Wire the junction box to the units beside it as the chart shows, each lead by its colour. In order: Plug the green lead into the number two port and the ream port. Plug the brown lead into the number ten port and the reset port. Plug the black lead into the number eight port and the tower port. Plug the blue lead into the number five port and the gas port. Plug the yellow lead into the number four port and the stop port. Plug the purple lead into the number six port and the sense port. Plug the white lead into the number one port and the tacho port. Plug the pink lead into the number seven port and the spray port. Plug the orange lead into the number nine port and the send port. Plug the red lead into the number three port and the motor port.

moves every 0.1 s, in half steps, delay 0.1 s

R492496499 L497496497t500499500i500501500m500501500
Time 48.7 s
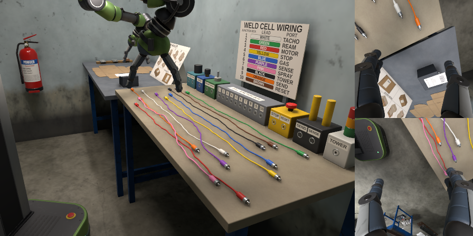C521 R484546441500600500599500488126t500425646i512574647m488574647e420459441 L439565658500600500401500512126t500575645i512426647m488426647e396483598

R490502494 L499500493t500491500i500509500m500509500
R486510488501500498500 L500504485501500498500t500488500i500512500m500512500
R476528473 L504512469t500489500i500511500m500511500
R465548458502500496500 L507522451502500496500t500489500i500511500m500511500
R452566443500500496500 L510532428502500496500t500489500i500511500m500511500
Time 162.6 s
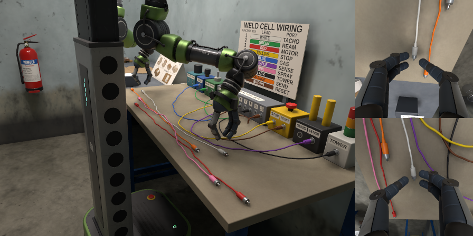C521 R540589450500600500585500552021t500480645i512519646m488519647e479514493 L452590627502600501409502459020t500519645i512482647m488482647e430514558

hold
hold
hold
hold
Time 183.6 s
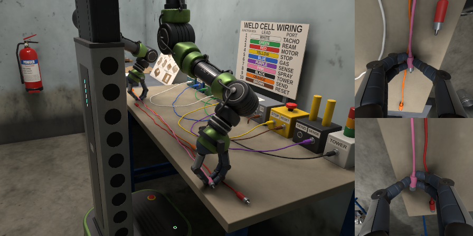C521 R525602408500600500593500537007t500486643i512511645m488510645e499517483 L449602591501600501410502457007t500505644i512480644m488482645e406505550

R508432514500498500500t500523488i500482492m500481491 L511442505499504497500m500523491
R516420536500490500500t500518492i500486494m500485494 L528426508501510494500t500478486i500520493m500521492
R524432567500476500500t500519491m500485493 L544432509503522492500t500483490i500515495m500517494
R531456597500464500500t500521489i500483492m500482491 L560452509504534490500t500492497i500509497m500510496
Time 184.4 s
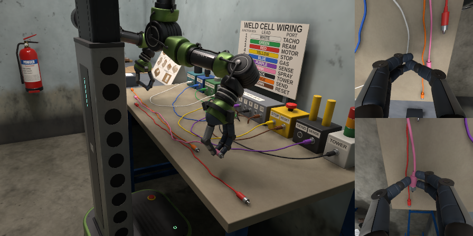C521 R532589427499600499582501557007t500487643i512511645m488510645e486515496 L461589593509600502403509478000t500493639i512490644m488491644e400505558

Ri500480490m500480490 Li500504500m500504500
Rt500520491i500484493m500484493 L501500498500502500500i500505500m500505500
Rt500517492i500486494m500486494 Li500505500m500505500
L500500500i500505500
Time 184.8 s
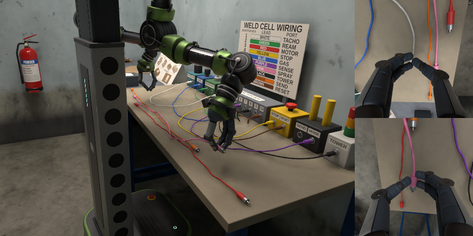C521 R533589431500600500579500562007t500487643i512511645m488510645e483514497 L463589593510600501402510483000t500505645i512491646m488492647e401506560

Rt500518492 Lt500491496i500506497m500507497
Lt500483490i500512493m500513493
Lt500481488i500514492m500515492
Lt500482489m500515492
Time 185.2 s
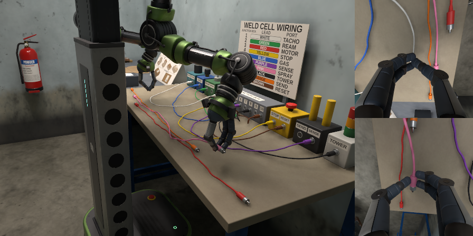C521 R533589431500600500579500562007t500486644i512511645m488510646e483514497 L463589593510600501402510483000t500502644i512496645m488496646e401506560

L497502501500498500500t500486492i500511495m500512494
L493504500499496502500t500495496i500505498m500505497
L484510499500488504500t500508501i500495501m500495500
L472518499497480508500t500515502i500489502m500489501
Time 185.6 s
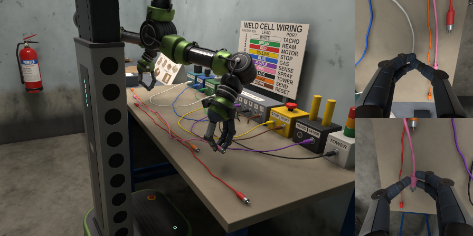C521 R533589431500600500579500562007t500486644i512511645m488510646e483514498 L463589593509600501402509482000t500502643i512496645m488496645e401506560

L462526500498472511500i500490502m500490502
L455530500497466512500t500512501i500489501m500489501
L458530500498466511500t500507501m500492501
L465524499497474508500t500505500i500495500
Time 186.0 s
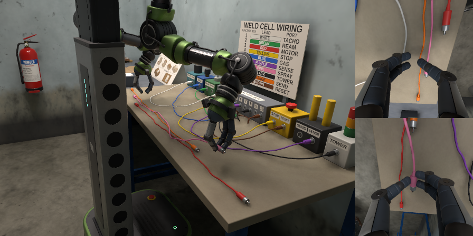C521 R533589431500600500579500562007t500486644i512511645m488510646e483514498 L457593593503600501406504467015t500517645i512484647m488485646e403506556

L477516500497482505500
L486508500498490503500t500501500i500499500m500499500
hold
hold
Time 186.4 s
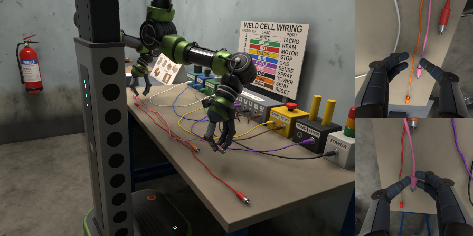C521 R533589431500600500579500562007t500486644i512511645m488510646e483514498 L453596593500600500410500457022t500520645i512481647m488481647e406506552

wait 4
L501502503
hold
hold
hold
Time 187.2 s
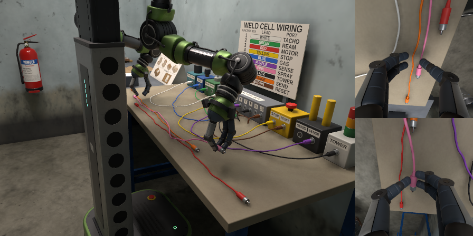C521 R533589431500600500579500562007t500486644i512511645m488510646e483514498 L453596593500600500410500457022t500520645i512481647m488481647e407506552

L506500509501500498500
L517500518502500497500
L536498534504500493500
L554496550505498489500
L569494571506498487500
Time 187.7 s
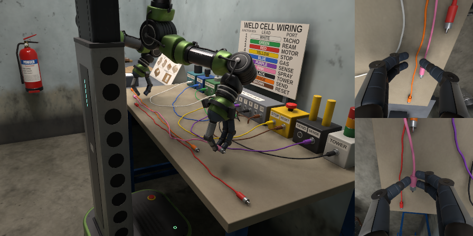C521 R533589431500600500579500562007t500486644i512511645m488510646e483514498 L455596595502600501410502457022t500520645i512481647m488481647e409507553

L573492588506496487500
L540486598506496490500
L499480600504492493500
L451476594501492498500
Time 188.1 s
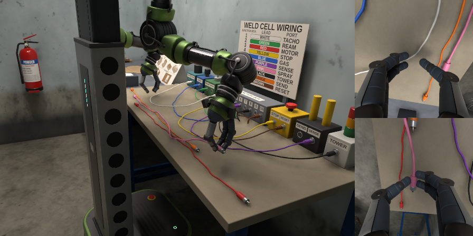C521 R533589431500600500579500562007t500486644i512511645m488510646e483514498 L466595608509600504411510456022t500520645i512481647m488481647e418511557

L418474583500490504500
L397474568497490508500
L385476556495490511500
L378480542494492513500
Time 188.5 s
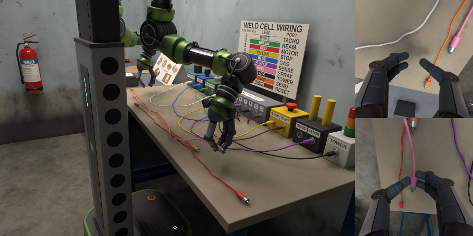C521 R533589431500600500579500562007t500486644i512511645m488510646e483514498 L456591622509600504413510451022t500520645i512481647m488481647e429512555

L372486529494494513500
L366494511495494511500
L365500498496496510500
L370504490499496506500
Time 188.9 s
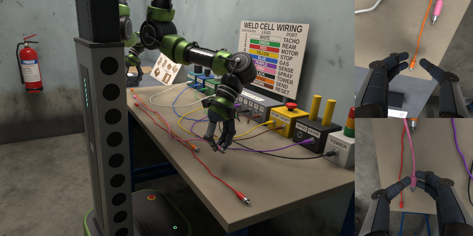C521 R533589431500600500579500562007t500486644i512511645m488510646e483514498 L436588628503600501415503447022t500520645i512481647m488481647e437513554

L383506488
L408506490500498504500
L433506494
L462504497
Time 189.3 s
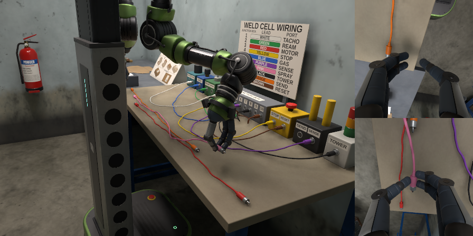C521 R533589431500600500579500562007t500486644i512511645m488510646e483514498 L417589627502600500416502446022t500520645i512481647m488481647e445513554

hold
hold
L498500499
hold
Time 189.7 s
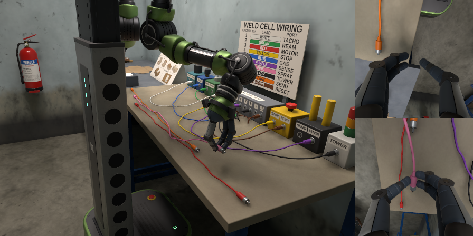C521 R533589431500600500579500562007t500486644i512511645m488510646e483514497 L412590627500600500416500446022t500520645i512481647m488481647e447513555

hold
B500496498
B501486493
B502471486
B503458480
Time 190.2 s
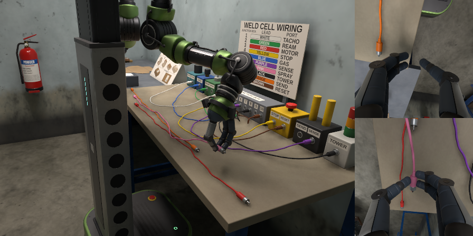C521 R533588429500600499579500561007t500486644i512511645m488510646e485514495 L414590626500600500416500446022t500520645i512481647m488481647e448513553

B503450477
B503447476
B503450477
B503459480
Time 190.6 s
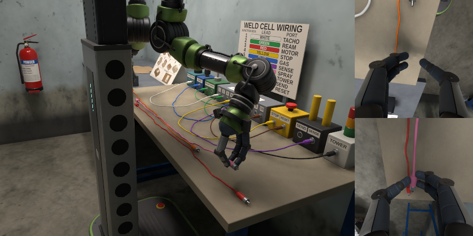C521 R539589406500600500583500556007t500486644i512511645m488510646e495515476 L433589610500600500412500452022t500520645i512481647m488481647e462513536

B502472486
B501487493
hold
hold
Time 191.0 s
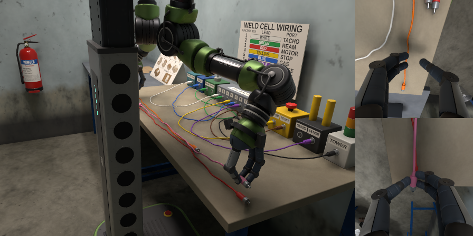C521 R541589391500600500586500552007t500486644i512511645m488510646e499514464 L445589600500600500410500456022t500520645i512481647m488481647e470513526

hold
hold
hold
hold
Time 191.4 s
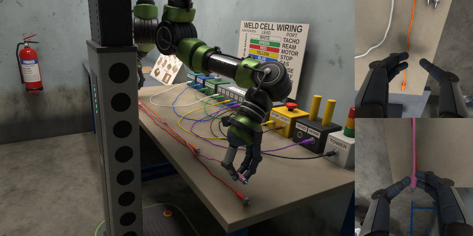C521 R540588393500600500586500552007t500486644i512511645m488510646e500514464 L444590602500600500410500456022t500520645i512481647m488481647e470513526

hold
hold
hold
hold
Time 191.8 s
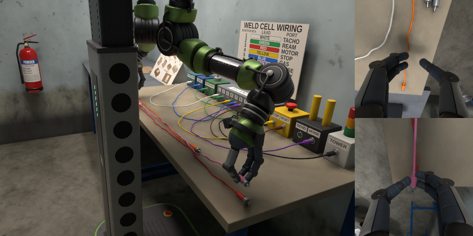C521 R541589392500600500586500552007t500486644i512511645m488510646e500514464 L444590600500600500410500456022t500520645i512481647m488481647e470513526

hold
hold
L500512500
L498524499
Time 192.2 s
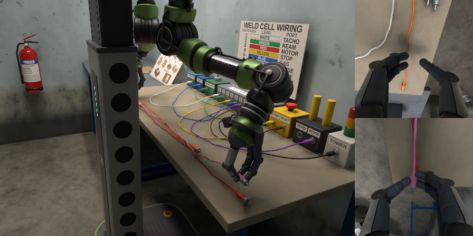C521 R541589392500600500586500552007t500486644i512511645m488510646e500514464 L444590601500600500410500456022t500520645i512481647m488481647e470513526

L497534501
L497536501
L499526502
hold
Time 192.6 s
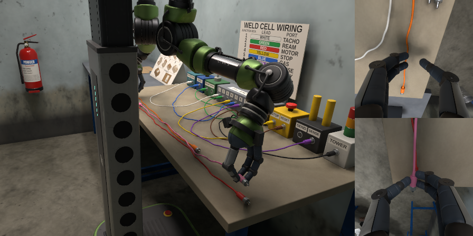C521 R541589392500600500586500552007t500486644i512511645m488510646e500514464 L444594601500600500410500456022t500520645i512481647m488481647e470514527

L500506500
hold
hold
hold
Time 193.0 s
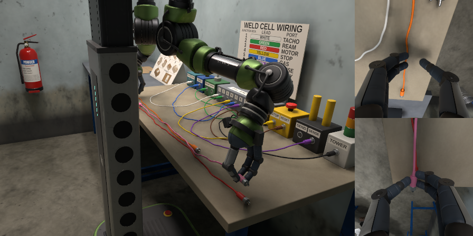C521 R541589392500600500586500552007t500486644i512511645m488510646e500514464 L444596601500600500410500456022t500520645i512481647m488481647e470514528

B499504500
B496516500
B493531501
B491540501
